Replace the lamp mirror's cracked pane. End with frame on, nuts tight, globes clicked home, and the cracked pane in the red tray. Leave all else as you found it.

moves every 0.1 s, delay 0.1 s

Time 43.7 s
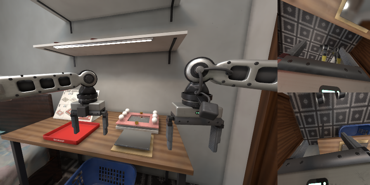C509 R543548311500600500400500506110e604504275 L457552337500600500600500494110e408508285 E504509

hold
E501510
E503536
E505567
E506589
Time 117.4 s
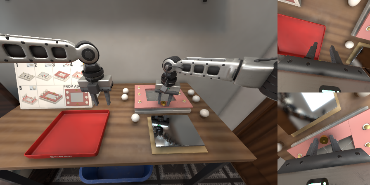C536 R540585347500600500405500532038e589521296 L465569329500600500600500504042e405505290 E506536

R500500500500556500500
R499500500500556500500
R499500500500555500500
R500500500500555500500
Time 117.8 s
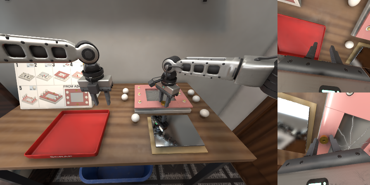C536 R539585347500600500459500591038e589520296 L465569329500600500600500504042e405505290 E506536

R501500500500555500500e499493499
R500500500500555500500
R499499500500556500500
R500500500500556500500
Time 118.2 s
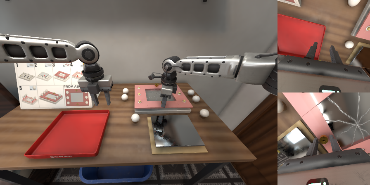C536 R539585348500600500538500592038e588518296 L465570329500600500600500504042e405505290 E506535

R501500500500555500500
R500500500500555500500e497492499
R500500500500555500500
R500500500500555500500
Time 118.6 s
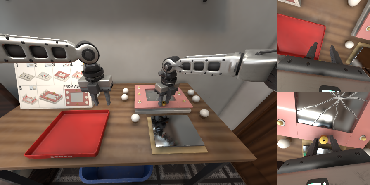C536 R539585347500600500594500535038e587515295 L465570329500600500600500504042e405505290 E506536

R500500500500555500500
R500500500500556500500
R500500500500556500500
R500499500500555500500e495490499
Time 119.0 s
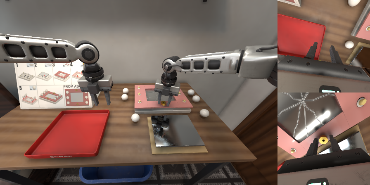C536 R539585347500600500589500455038e586513295 L465569329500600500600500504042e405505290 E506536

R500500499500555500500
R500500500500555500500
R500500500499555500500
R500500500500555500500
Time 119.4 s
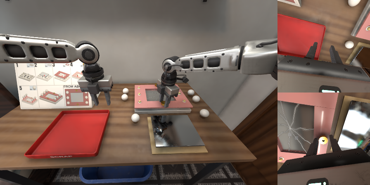C536 R539585347500600500528500404038e584509295 L465570329500600500600500504042e405505290 E506536

R500500500500556500500
R500500500500552500500e492490498
R500500500500533500500
hold
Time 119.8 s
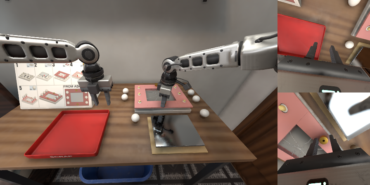C536 R539585347500600500454500411038e581505294 L465569329500600500600500504042e405505290 E506536

hold
hold
R500500500500500500478
hold
hold
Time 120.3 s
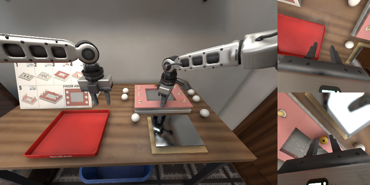C536 R539585347500600500450500413033e581505294 L465569329500600500600500504042e405505290 E506536

hold
R499500500500496500500
R499500500500477500500
R499500500500456500500
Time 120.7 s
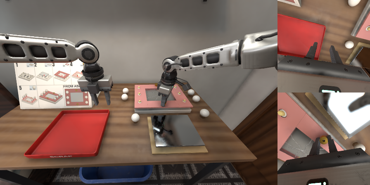C536 R540585347500600500452500412025e581505294 L465569329500600500600500504042e405505290 E506536

R499500500500446500500
R499500499500444500500
R499500499500444500500
R499500499500444500500
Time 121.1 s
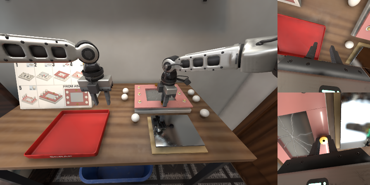C536 R540585348500600500521500402025e583508294 L465569329500600500600500504042e405505290 E506536

R499500499500444500500
R499500499499444500500
R499500498499444500500e502505501
R500500498500444500500
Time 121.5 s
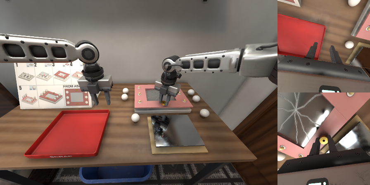C536 R539585348500600500586500448025e585512295 L465569329500600500600500504042e405505290 E506536

R500500498500444500500
R500500498499444500500
R500500498499443500500
R500500498499443500500
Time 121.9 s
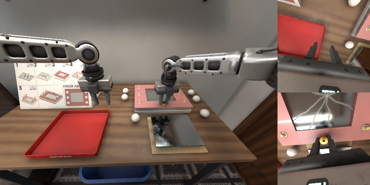C536 R539585348500600501596500527025e587515295 L465570329500600500600500504042e405505290 E506536

R501500498499444500500
R501500498500444500500e502502500
R501500498500444500500
R501500499500444500500
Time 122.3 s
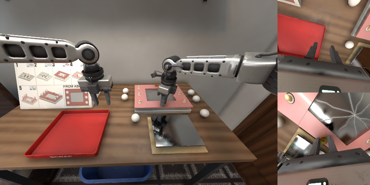C536 R539585348499600501545500589025e588517295 L465570329500600500600500504042e405505290 E506536

R501500499500444499500
R501500499500444499500
R501500499500444500500
R501500500500445500500
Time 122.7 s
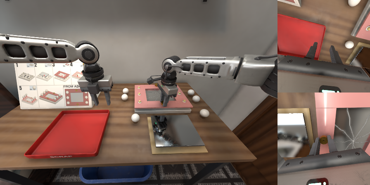C536 R539585347500600500466500594025e589520296 L465570329500600500600500504042e405505290 E506536

R501500500500445500500
R501500500500445500500
R501500500500444500500e501500499
R501500500501444500500
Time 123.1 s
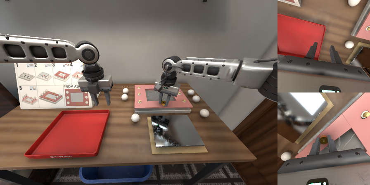C536 R539585347500600500408500539025e589522296 L465570329500600500600500504042e405505290 E506536

R500500500501445500500
R500500500500449500500
R500500500500467500500
hold
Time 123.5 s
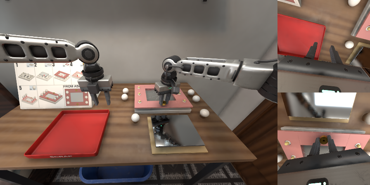C536 R539585347500600500408500461025e589523296 L465569329500600500600500504042e405505290 E506536

R500500500500498500500
hold
R500500500500500500513
hold
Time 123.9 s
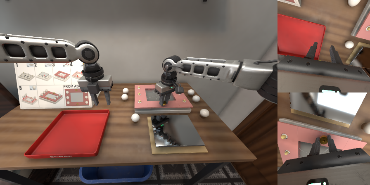C536 R539585347500600500413500451025e590523296 L465569329500600500600500504042e405505290 E506536

hold
hold
R500500500500504500500
R500500500500523500500
R500500500500543500500
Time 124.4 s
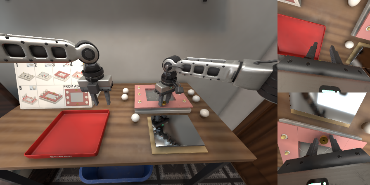C536 R539585347500600500412500453038e590523296 L465569329500600500600500504042e405505290 E506536

R500500500500553500500
R500500500500555500500e499495500
R499500500500555500500
R500500500500555500500
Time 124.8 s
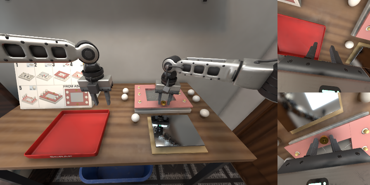C536 R539585347500600500403500522038e589522296 L465569329500600500600500504042e405505290 E506536

R500500500500556500500
R500499500500556500500e499493499
R500500500500555500500
R500500500500555500500
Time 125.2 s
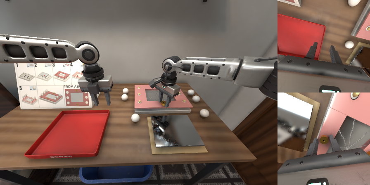C536 R539585347500600500450500587038e589520296 L465570329500600500600500504042e405505290 E506536

R500500500500555500500
R500500500500555500500
R500500500500555500500e498493499
R500500500500556500500
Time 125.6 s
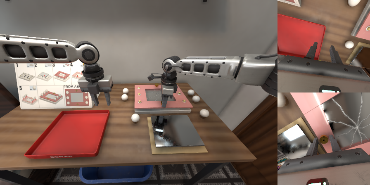C536 R539585347500600500529500596038e588518296 L465570329500600500600500504042e405505290 E506536

R500499500500556500500
R500500500500555500500
R500500500500555500500
R500500500500555500500e497492499
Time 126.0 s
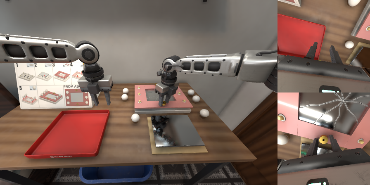C536 R539585347500600500590500544038e587516295 L465570329500600500600500504042e405505290 E506536

R500500500500555500500
R500500500500555500500
R500500500500556500500
R499500500500556500500
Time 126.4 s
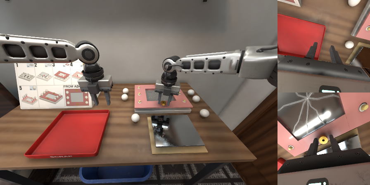C536 R540585347500600500594500465038e586513295 L465570329500600500600500504042e405505290 E506536

R500500500500555500500e495491499
R500500500499555500500
R500499500500555500500
R500500500500555500500
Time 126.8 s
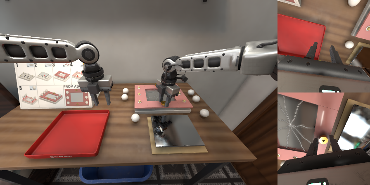C536 R539585347500600500538500408038e584509295 L465569329500600500600500504042e405505290 E506536

R500500500500555500500
R500500500499552500500
R500500500500533500500
R500500500500512500500
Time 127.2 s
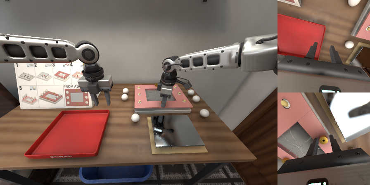C536 R539585347500600500460500408038e582506294 L465570329500600500600500504042e405505290 E506536

hold
hold
R500500500500500500478
hold
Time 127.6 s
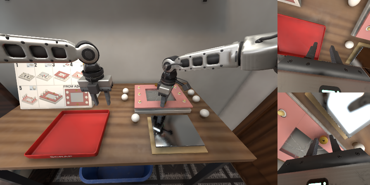C536 R539585347500600500451500413038e582506294 L465570329500600500600500504042e405505290 E506536

hold
hold
R500500500500496500500
R500500500500477500500
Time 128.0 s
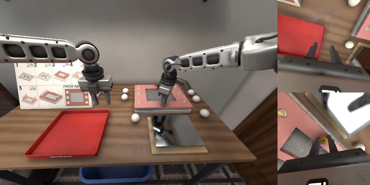C536 R539585347500600500451500413027e582506294 L465570329500600500600500504042e405505290 E506536

R500500500500456500500e503504500
R500500499500446500500
R500500499500445500500
R500500499500445500500
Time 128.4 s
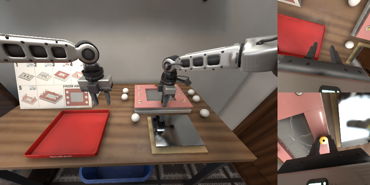C536 R540585347500600500512500401027e583507294 L465569329500600500600500504042e405505290 E506536

R500500499500445500500
R500500499500444500500
R500500499500444500500
R500500499500445500500
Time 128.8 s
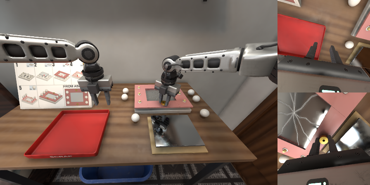C536 R539585348500600500581500441027e585511295 L465569329500600500600500504042e405505290 E506536

R500500499500445501500
R500500499500444501500e503503500
R500500499500444500500
R500500499500444500500
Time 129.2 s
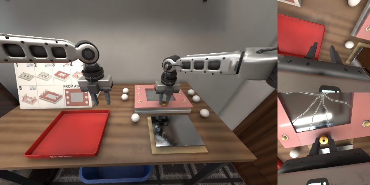C536 R539585348500600500598500519027e587514295 L465569329500600500600500504042e405505290 E506536

R500500499500445500500
R501500499500445500500 L500500500
R501500499500445500500
R501500499500444500500
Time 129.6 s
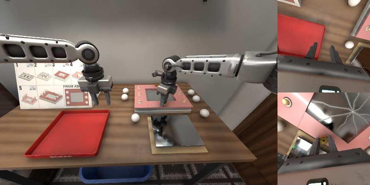C536 R539585348500600500554500584027e588517295 L465570329500600500600500504042e405505290 E506536

R501500499500444500500
R501500499500445500500
R501500499500445500500e501502500
R501500499500444500500
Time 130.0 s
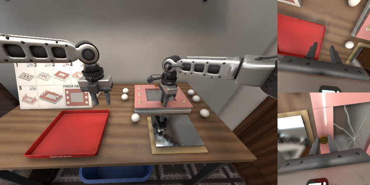C536 R539585347499600500475500597027e589520296 L465570329500600500600500504042e405505290 E506536

R501500499500444499500
R501500500501445500500
R501499500500445500500
R501499500500444500500
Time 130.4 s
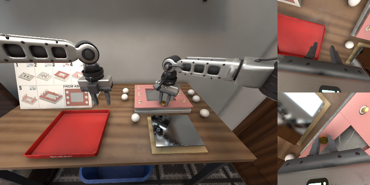C536 R539585347499600500412499548027e589521296 L465569330500600500600500504042e405505290 E506536

R500499500500444500500
R500499500501445500500e501501500
R500498500501449500500
R500498500500467500500
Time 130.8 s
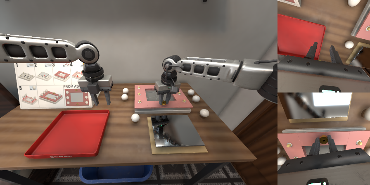C536 R539584347499600500405500468027e590523296 L465570330500600500600500504042e405505290 E506536

R500500500
R500500500500498500500
hold
R500499500
R500494500
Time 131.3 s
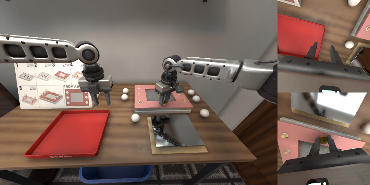C536 R539584347500600500413500450027e590523296 L465570330500600500600500504042e405505290 E506536

R499489498
R492490492500502500500
R484494483500504500500
R474497473500505500500
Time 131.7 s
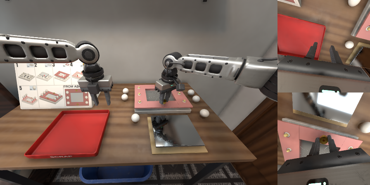C536 R538581346499600500413500451027e590521296 L465570330500600500600500504042e405505290 E506536

R467498465500507500500
R463499461500508500500e490490502
R463500461499508500500
R463500461499507500500
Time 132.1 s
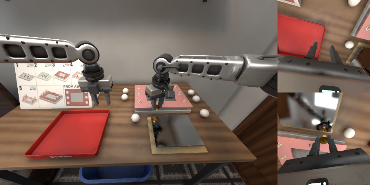C536 R525580332500600501408500460027e588518296 L465570330500600500600500504042e405505290 E506536

R464500462499507500500
R468503465500507500500
R473508471500506501500
R483518482500504501500
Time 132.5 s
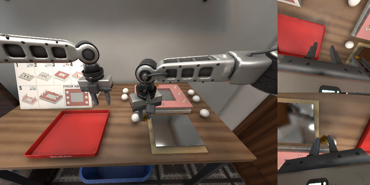C536 R510581316500600500405500470027e579516298 L465569330500600500600500504042e405505290 E506536

R493529492
R498534498
R500532500
R500523500
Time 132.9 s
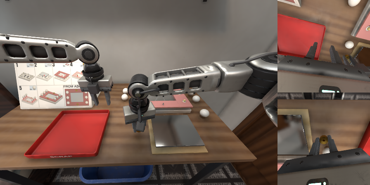C536 R506591311500600500404500473027e575521300 L465570330500600500600500504042e405505290 E506536

R500513500
R500505500
hold
R500500500
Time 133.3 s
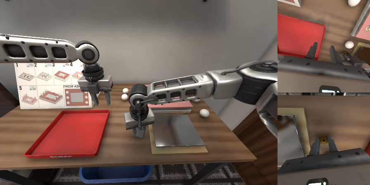C536 R506598311499600500404500474027e575525300 L465570330500600500600500504042e405505290 E506536

hold
R500500500500500500513
hold
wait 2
R500498500
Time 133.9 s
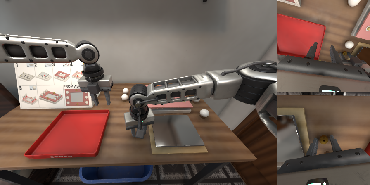C536 R506598311499600500404500473040e575525300 L465570330500600500600500504042e405505290 E506536

R500487500
R500473500e503481497
R502461501500502500500
R506457502500505500500
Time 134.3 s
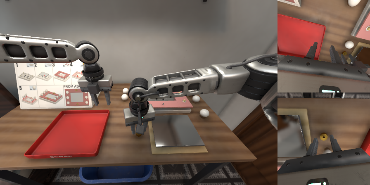C536 R506590311499600500404499474040e575521300 L465570330500600500600500504042e405505290 E506536

R519466505499517500500
R532480509499529500500
R542491512500538500500
R547498513500542499500
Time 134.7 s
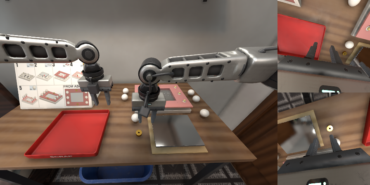C536 R515578314499600500400499504040e583514296 L465569330500600500600500504042e405505290 E506536

R548500513500544499500
R548501513499544500500e533496481
R548500513500544500500
R548500513500543500500
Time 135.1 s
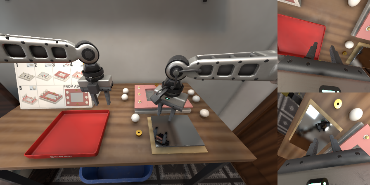C536 R536578320499600500423499564040e599513289 L465570330500600500600500504042e405505290 E506536

R547501513500543500500
R548500514500544499500
R548500514499544499500
R548500513500543500500e518499481
